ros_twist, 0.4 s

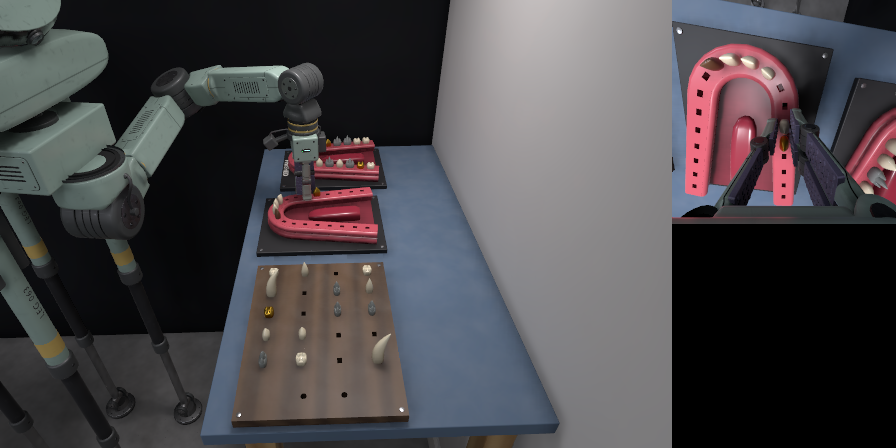R 573 219 47, -1 -1 -100, -31 95 -1, 15. Camera 770 -622 584, -12 80 -59, 99 14 -1

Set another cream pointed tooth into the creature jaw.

twist: {linear: {x: 0.000, y: -0.002, z: 0.001}, angular: {x: 0.01, y: -0.01, z: 0.00}}
gripper: {position: 0.030}
